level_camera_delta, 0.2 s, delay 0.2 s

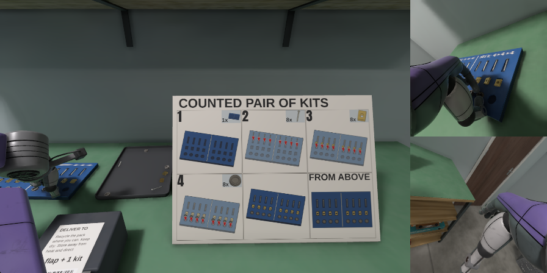R 425 131 -230, 12 98 12, 69 -17 70, 96, tips 15 -12 123, 21 106 124, 4 106 125, -13 107 122. L -401 358 396, -11 99 11, 69 16 -71, 3, tips 18 -33 106, 19 -58 108, 6 -44 64, -10 -42 57. Base. Head 45 27. Camera 370, 0 45 89, 100 0 0

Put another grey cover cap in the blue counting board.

Rt500500500i500500500m500500500r500500500 L502487504500499500510t500506500i499491500m500501505r500501505 B500500500
